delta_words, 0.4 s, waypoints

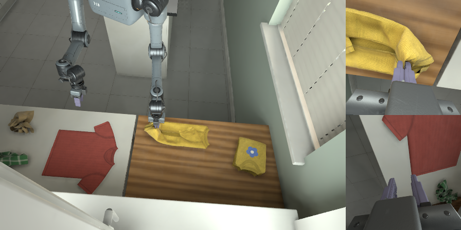R -489 1083 760, -17 97 -17, -3 -18 -98, 34. L -39 1222 695, 1 100 0, -100 1 8, 5. Base. Camera 2093, 4 84 53, 100 -5 0

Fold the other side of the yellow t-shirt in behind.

R right 0 L right 14 up 14 near 1 open 1
